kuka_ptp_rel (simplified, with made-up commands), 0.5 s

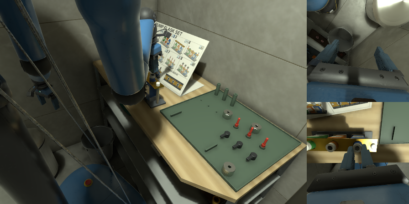R joints -34 13 104 -8 -109 -139, 469 14 896, 20 -3 -98, -16 -99 0, 21. L joints 78 -3 71 0 -68 -60, 144 510 607, 0 0 -100, -30 95 0, 94. Torso joints 682. Base. Camera -111 -480 1290, 61 51 -61, 66 -75 2

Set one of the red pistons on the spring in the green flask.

R: PTP_REL {A1 13.51, A2 -3.62, A3 5.11, A4 1.03, A5 -0.67, A6 -5.45}
R: GRIP(24.5)
L: PTP_REL {A1 0.01, A2 0.04, A3 -0.07, A4 0.01, A5 0.01, A6 -0.01}
